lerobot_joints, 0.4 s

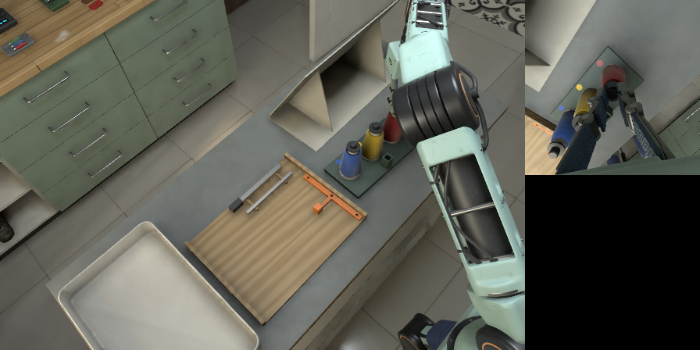R joints 14 51 -46 73 36 70 -25, 497 -381 151, 1 -1 -100, -58 -81 0, 17. Torso joints 398. Base. Camera 176 304 968, 44 -31 -84, -69 -71 -9
{"j1.pos": 13.9, "j2.pos": 50.8, "j3.pos": -45.8, "j4.pos": 73.1, "j5.pos": 36.4, "j6.pos": 69.9, "j7.pos": -25.0, "grip.pos": 12, "t1.pos": 398.2, "forward.pos": 0.0, "left.pos": 0.0, "turn_left.pos": 0.0}

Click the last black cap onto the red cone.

{"j1.pos": 14.0, "j2.pos": 51.1, "j3.pos": -45.8, "j4.pos": 72.5, "j5.pos": 36.1, "j6.pos": 70.7, "j7.pos": -24.7, "grip.pos": 20, "t1.pos": 398.5, "forward.pos": -0.1, "left.pos": 0.0, "turn_left.pos": 0.0}
